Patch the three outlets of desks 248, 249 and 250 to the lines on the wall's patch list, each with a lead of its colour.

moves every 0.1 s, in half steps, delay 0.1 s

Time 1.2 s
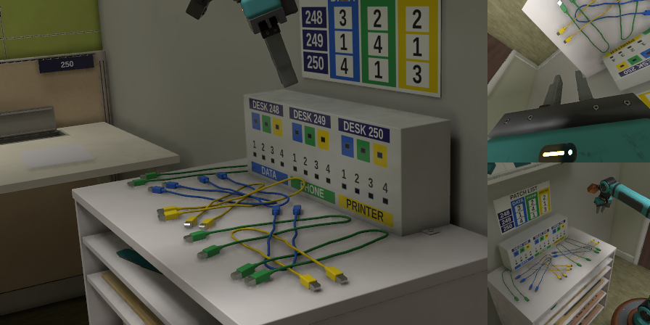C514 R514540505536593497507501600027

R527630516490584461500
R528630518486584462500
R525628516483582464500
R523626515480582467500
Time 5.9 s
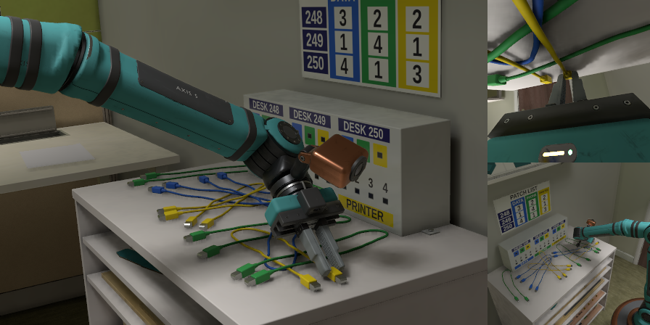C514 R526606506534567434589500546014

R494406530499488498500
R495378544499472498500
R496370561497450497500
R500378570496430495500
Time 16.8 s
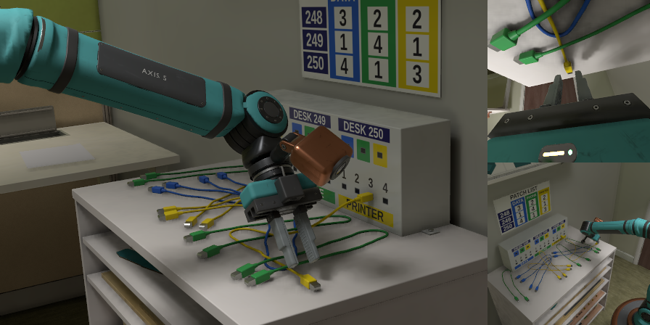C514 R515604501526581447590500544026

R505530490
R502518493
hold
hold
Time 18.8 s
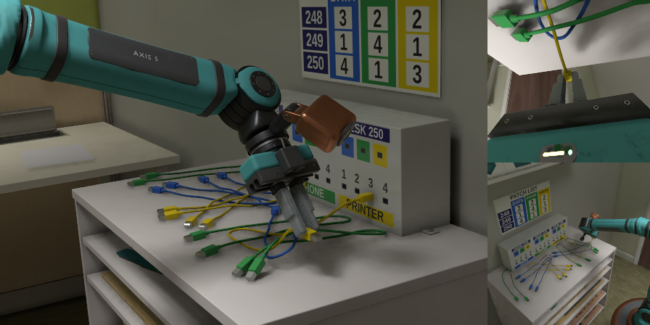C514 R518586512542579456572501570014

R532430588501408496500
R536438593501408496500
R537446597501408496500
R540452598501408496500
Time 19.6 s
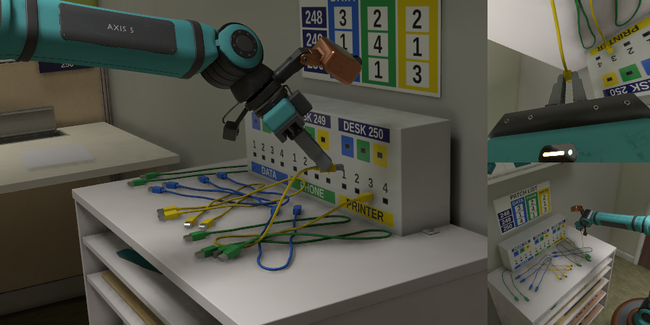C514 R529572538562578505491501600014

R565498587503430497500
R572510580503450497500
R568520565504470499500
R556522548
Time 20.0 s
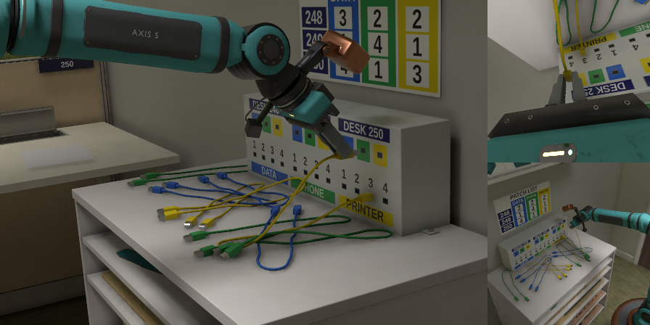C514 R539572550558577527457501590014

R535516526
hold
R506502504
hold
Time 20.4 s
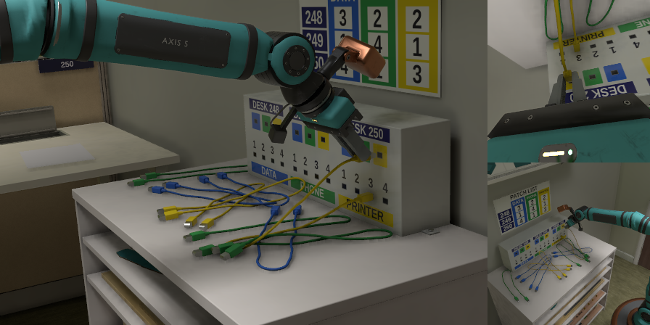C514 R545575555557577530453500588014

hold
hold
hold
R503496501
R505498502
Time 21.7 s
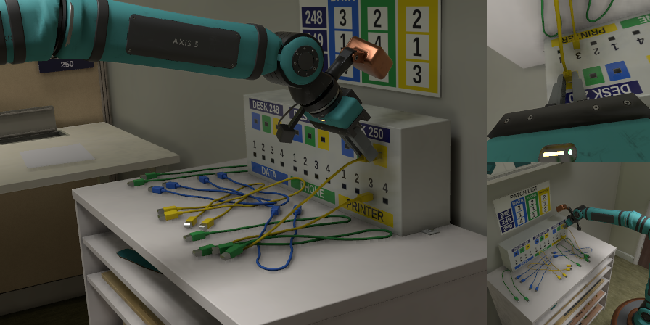C514 R548575557556577530452500588014

hold
R505496502501500496500
R510496505
R513496508502500495500
R516496509
R516496509
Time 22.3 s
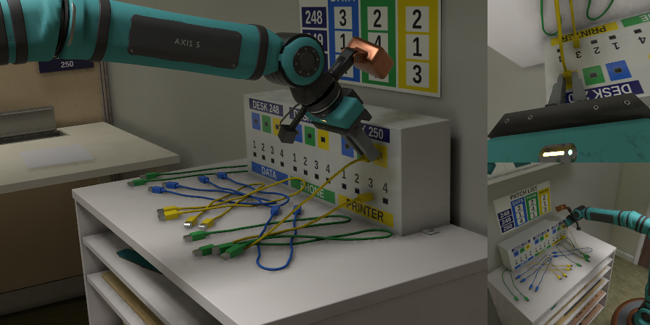C514 R549575557557577530452500588014

R515496507
R515496507502502495500
hold
hold
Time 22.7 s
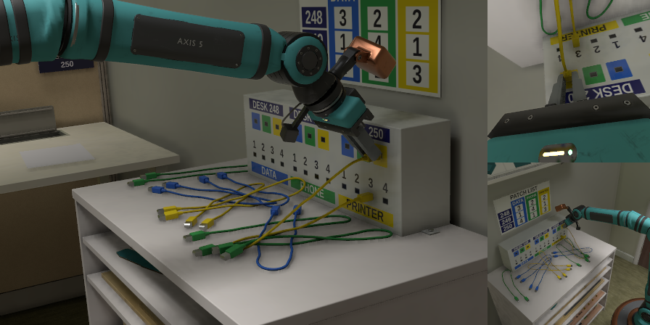C514 R550575558557577530453500588014

R508496504502500495500
hold
hold
R500496500
R495496498501500497500
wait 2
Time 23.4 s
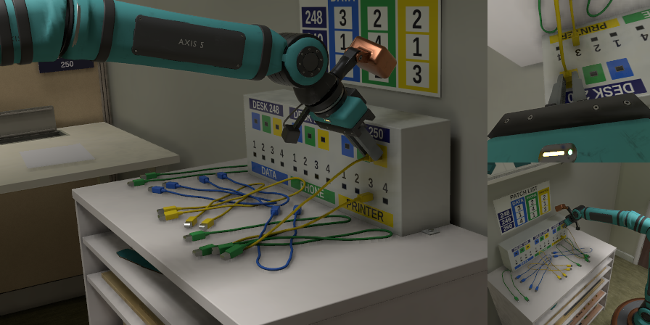C514 R550575558557576531452500588014

R495496498
hold
hold
R495496498500502500512
hold
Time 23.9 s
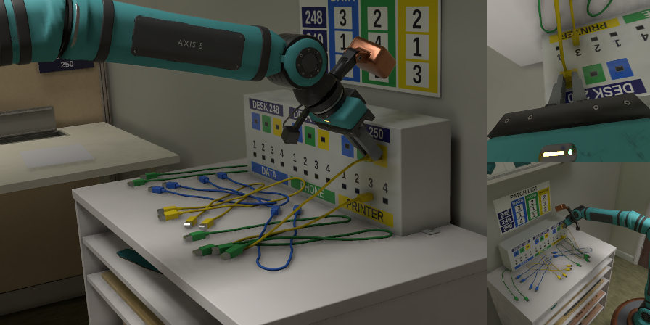C514 R550575558557576531452500588022

hold
R497498499500500500500
R490488497
R475468490
R449448489500490500500
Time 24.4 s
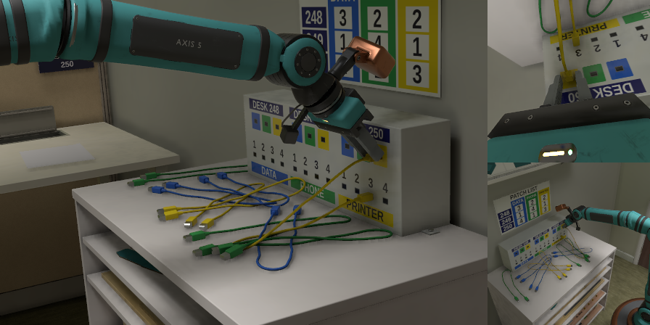C514 R549574557557576531453500588026

R418436496500474500500
R397454516498454501500
R391490546499434503500
R399534573499420503500
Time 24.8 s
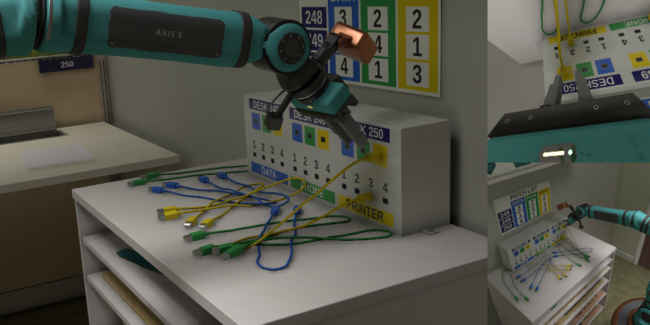C514 R536567558551576540438501579026

R408570593499412503500
R418592602499410503500
R425606604499410503500
R437612597499420503500
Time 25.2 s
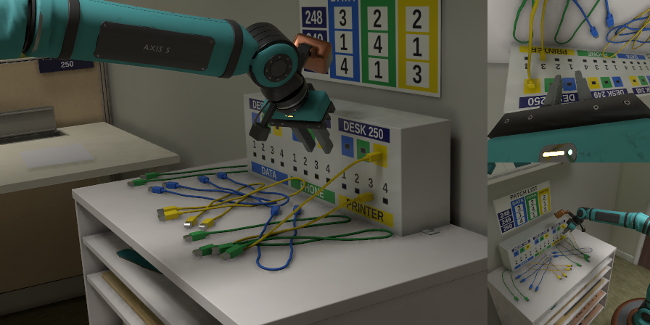C514 R524579572529578556410501544026

R450614586499436503500
R465604568499458503500
R477586549
R487562530
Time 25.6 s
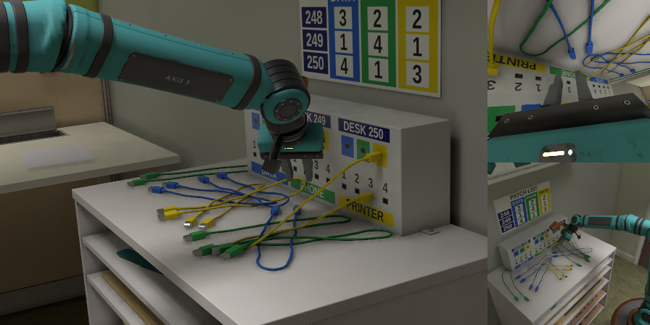C514 R518593583512578561402501519026

R493536515
R496518506500498500500
hold
hold
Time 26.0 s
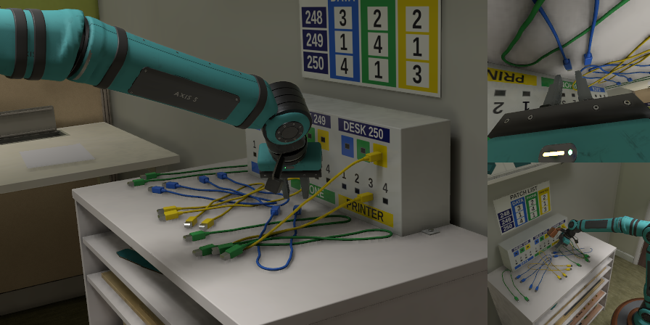C514 R517600586510578561401500516026

hold
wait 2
R499512504
R500528511500498500500
R500540513
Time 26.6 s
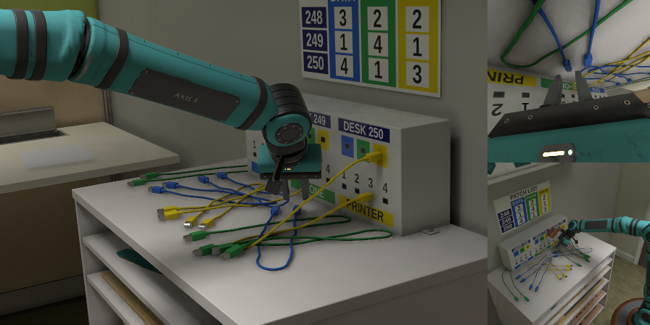C514 R517601586510578561401500516026

R500540513498496501500
R499530509
R500518506
R499508503
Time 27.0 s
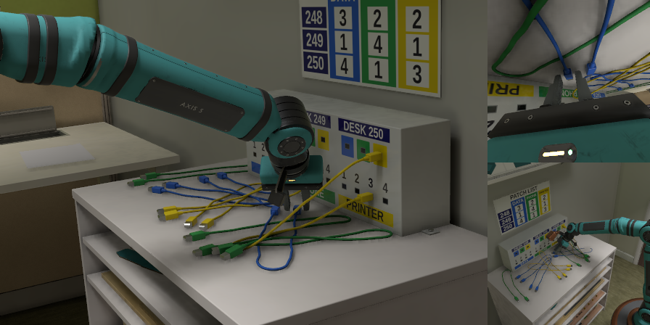C514 R517607588509579561401500514026

hold
hold
R497498499500500500475
hold
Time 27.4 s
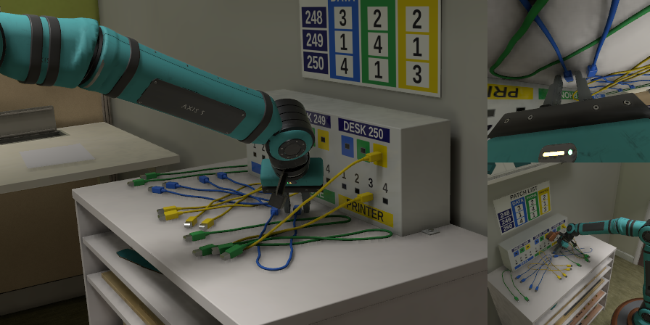C514 R517607588509579561401500514014

hold
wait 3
R498474494
R498446488500504500500
R499408475502516499500
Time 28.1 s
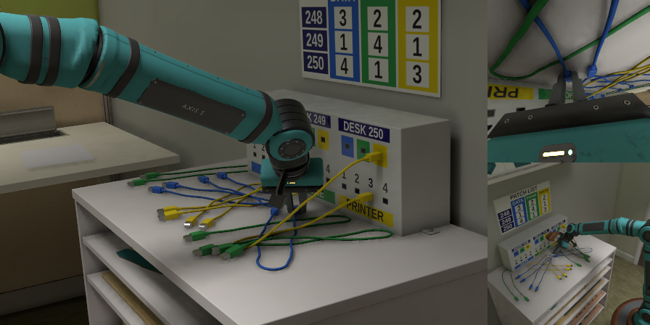C514 R517605588509579561401500514014

R502382463502534499500
R505372454503554497500
R508374450503572497500
R513388448505582496500
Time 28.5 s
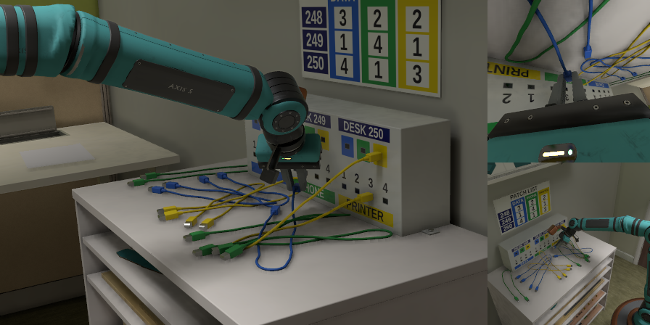C514 R518588582522578558407500536014

R518400451505586496500
R526416454506588494500
R533430462504586494500
R548456480504574492500
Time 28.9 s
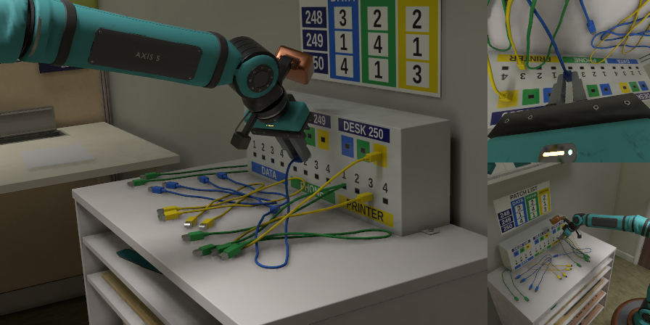C514 R521575575546577545431500572014

R565480498502558495500
R571504513501538496500
R564516517
R543516514
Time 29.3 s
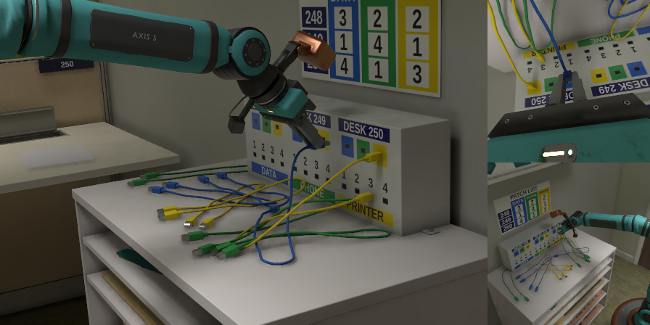C514 R530573575557576533450500587014

hold
hold
hold
hold
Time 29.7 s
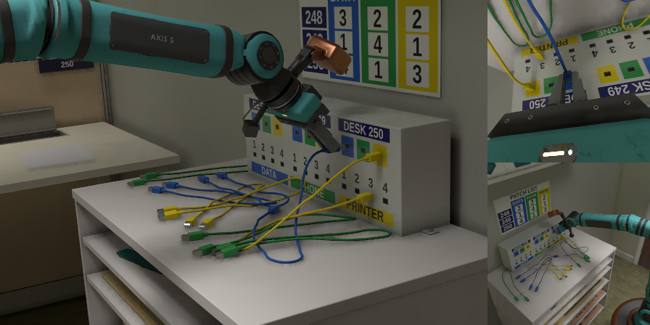C514 R534575576558575531453500588014

hold
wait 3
R501496502
R503496503502500499500
R508498505
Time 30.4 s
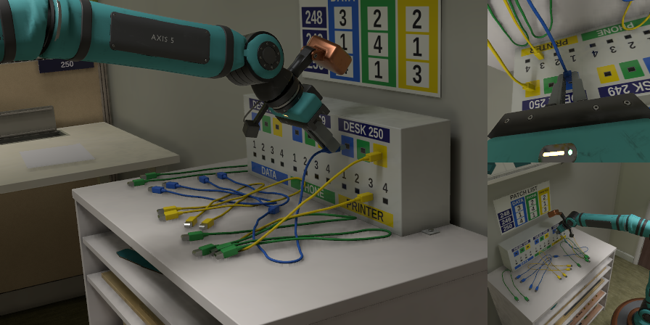C514 R534575577558575531452500588014

R511498507
R513498506
R511498507
R508498504
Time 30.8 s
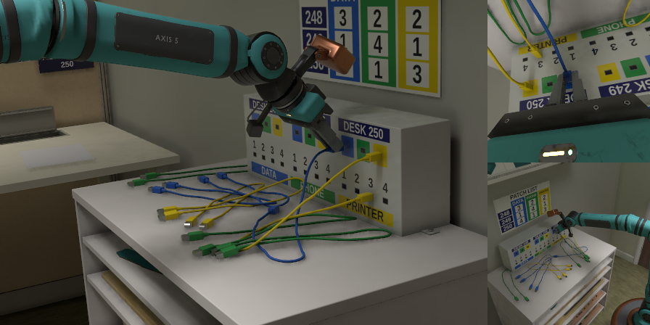C514 R536575578558575531452500588014

hold
hold
R508496504
R511496507
R516496509502500495500
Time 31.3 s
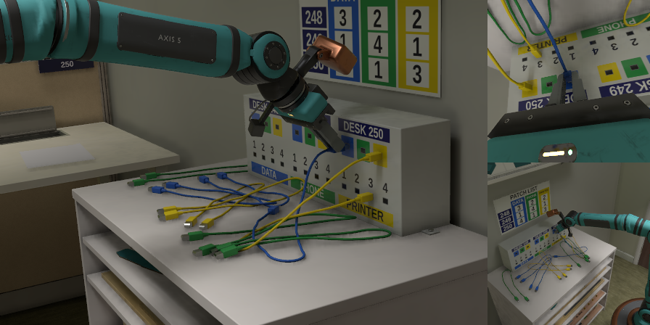C514 R536575578558576531452500588014

R519498510
R516496509
R519498510
hold
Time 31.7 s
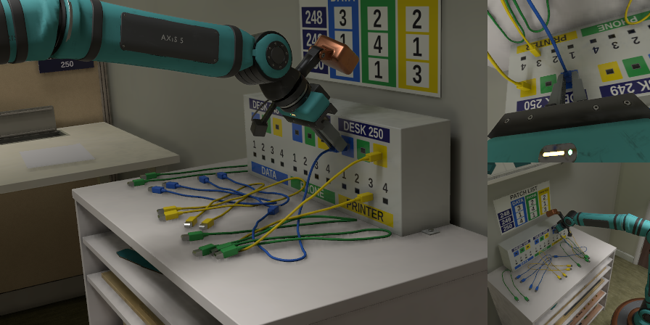C514 R537575578558576531452500588014

hold
hold
hold
R503498501
R497498499503500497500
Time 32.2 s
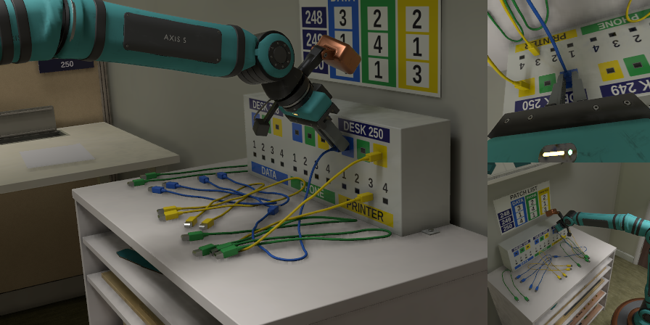C514 R538575579558575531453500588014

R495498498
hold
hold
R497496497500500500500
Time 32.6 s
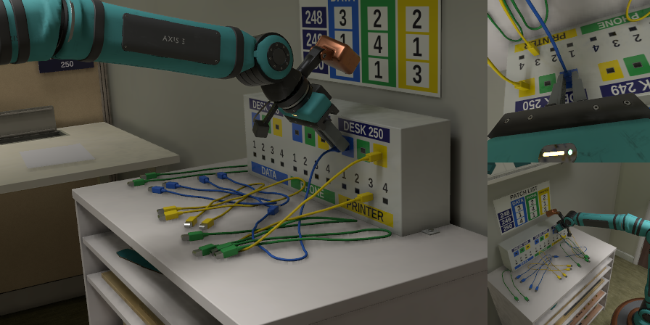C514 R538575579559574532453500588014

hold
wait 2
R497496497500500500512
hold
hold
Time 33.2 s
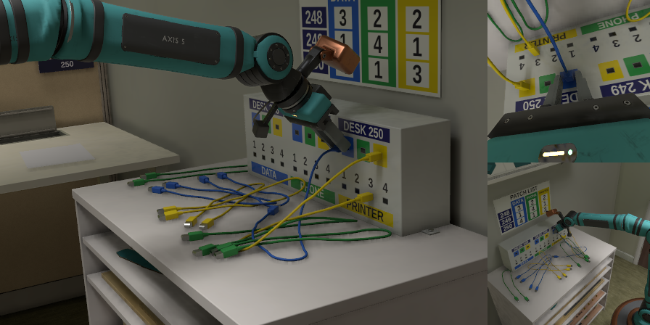C514 R538575579559574532452500588026

R498498501
R496496499
R485482495
R469464486
R439444479501492497500
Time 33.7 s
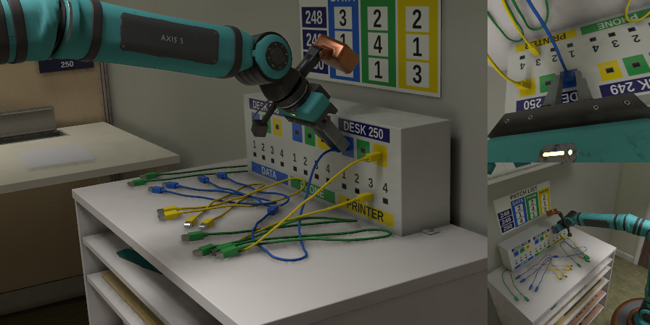C514 R537574578559574532453500588026

R413438476502482495500
R393462487505462492500
R388500502507446489500
R396544518509436490500
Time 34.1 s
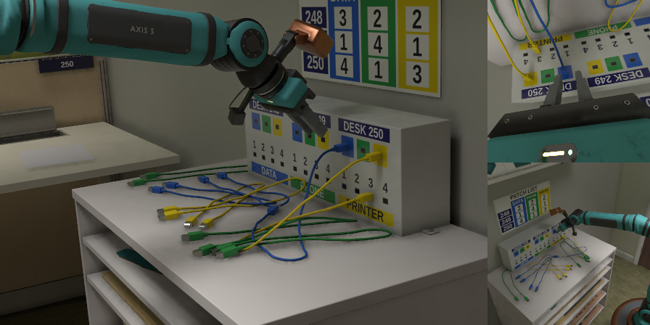C514 R521568576555571544437500578026

R406572529511434490500
R419590534514436491500
R430600536514440491500
R443604536514444493500
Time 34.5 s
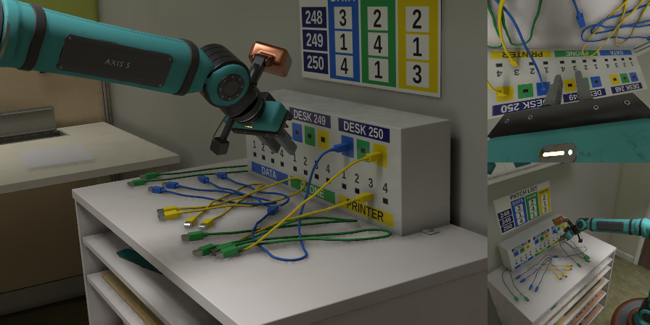C514 R509581581540566564415500553026

R457604535511456494500
R471598532508470497500
R484582527
R492562520502492499500
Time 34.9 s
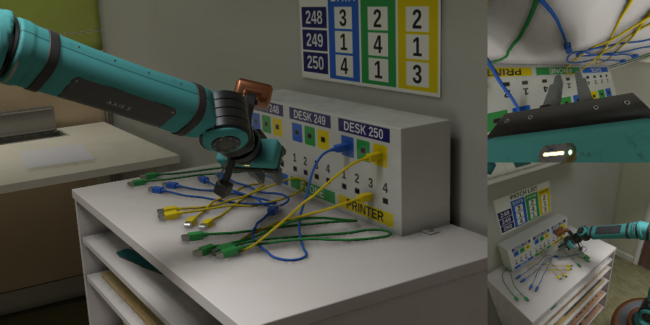C514 R505595586531562572408500539026

R496536512
R498520505
hold
hold
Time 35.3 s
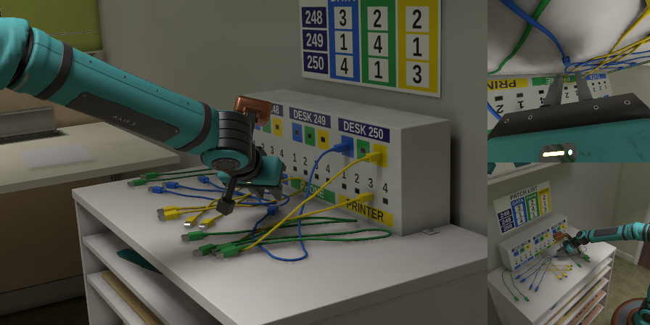C514 R505599587530562572408500538026

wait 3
R499512504
R502528510
R503540514502502499500
R505540515
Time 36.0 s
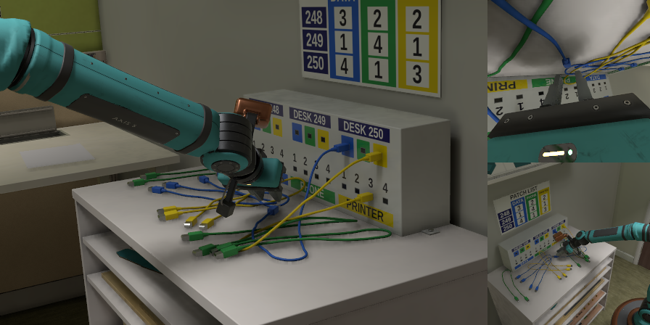C514 R505601588530562572408500538026

R503530509
R500518506
R499508503
hold
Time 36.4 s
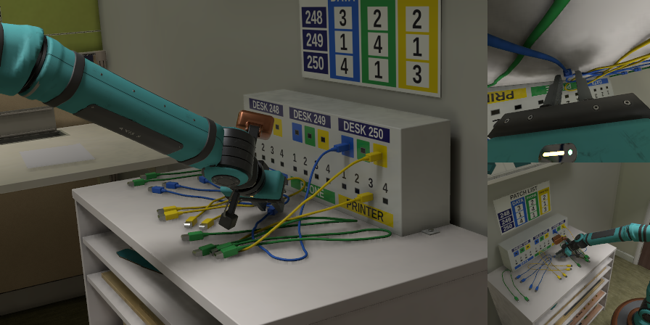C514 R505606590531562573408500539026

hold
R499498498500500500475
hold
hold
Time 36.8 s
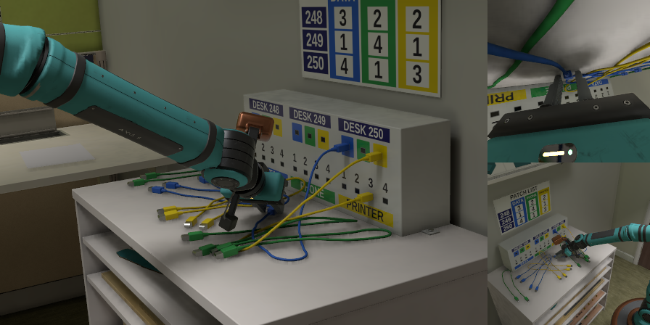C514 R505607590531562573408500539014

hold
hold
hold
hold
R495472498
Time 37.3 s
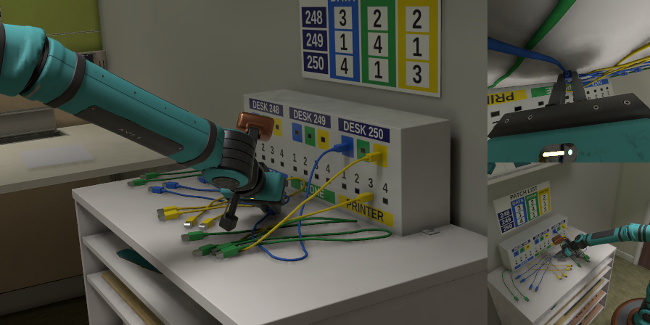C514 R505607590531562573408500539014

R491444499
R483402512
R472376535
R461378576500504500500
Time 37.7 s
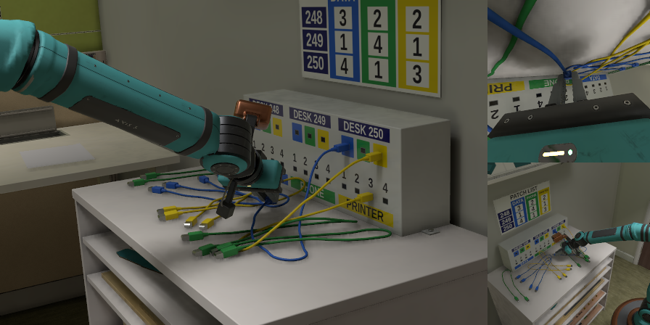C514 R503594592531562572408500539014

R454398608500508500500
R460434608502516499500
R472466589502522499500
R483484564504528499500
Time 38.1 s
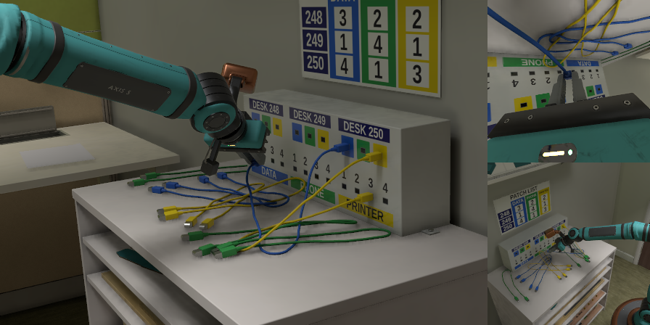C514 R498584606535562570410500545014

R488494549504530499500
R488498545504532499500
R490502544503532497500
R495504540503532497500
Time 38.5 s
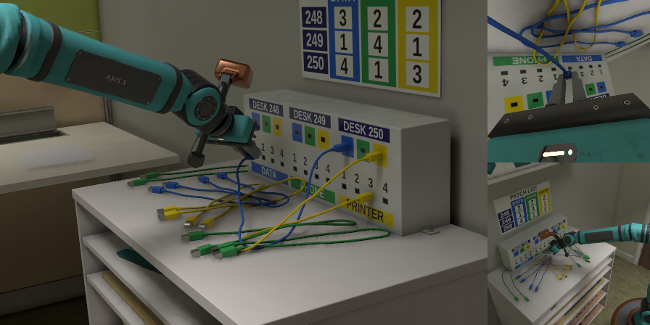C514 R497584614547561563420500560014

R499508539503532497500
R503512537504532499500
R505512537504532499500
R506514534501532497500
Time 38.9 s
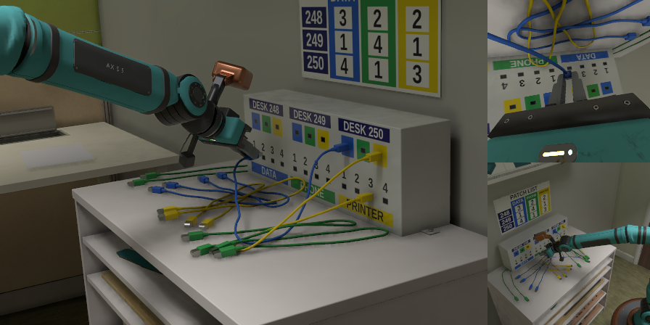C514 R497586619556560557429500571014

R511518536501534497500
R526526542501542497500
R538536548503544497500
R546536545503536497500
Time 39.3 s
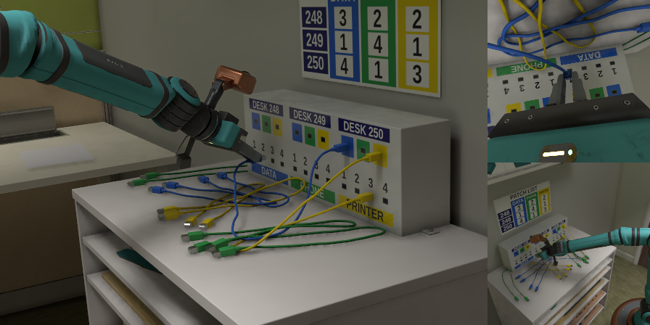C514 R500590625566560545444500583014

R540530534
R526516518501512497500
hold
hold
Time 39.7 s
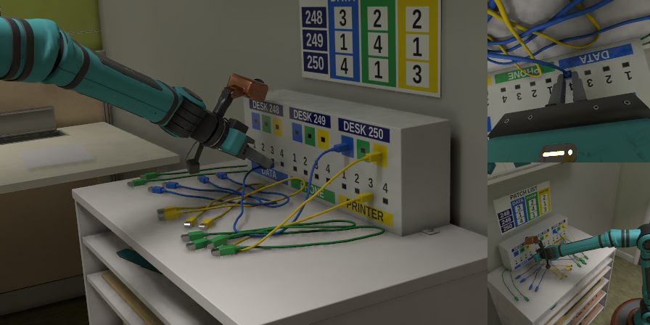C514 R505594630572558538453500588014

R502498499
hold
hold
hold
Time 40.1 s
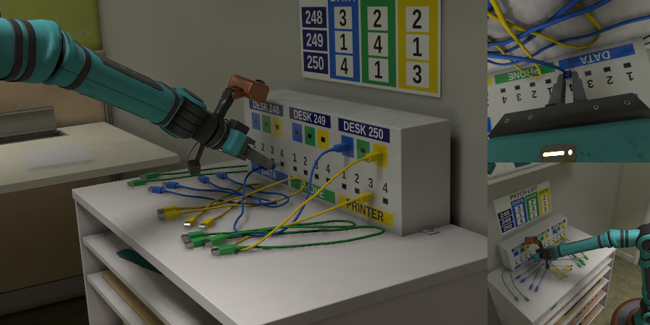C514 R505594630572558538453500588014

hold
R501496496
hold
hold
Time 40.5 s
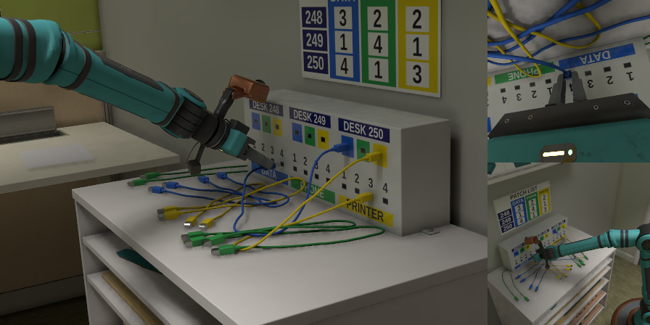C514 R505594630572558538453500588014

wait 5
R502498499
R505500502
R510500503
R512500504
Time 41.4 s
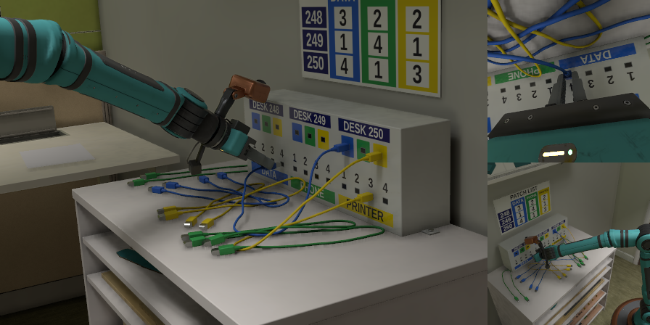C514 R506595630572558538453500588014

R513498506
R513498506
R510498505
hold
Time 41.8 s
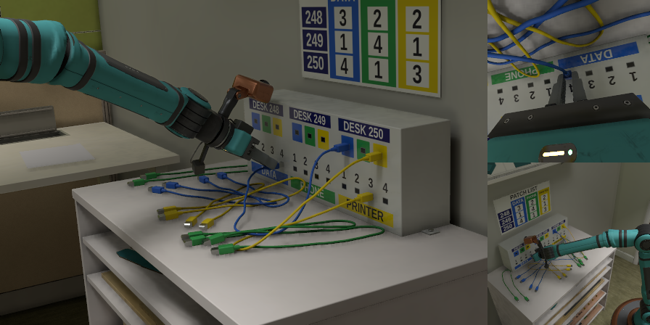C514 R507595631572559538453500588014

hold
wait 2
R510498503
R513498506
R517498507501500497500
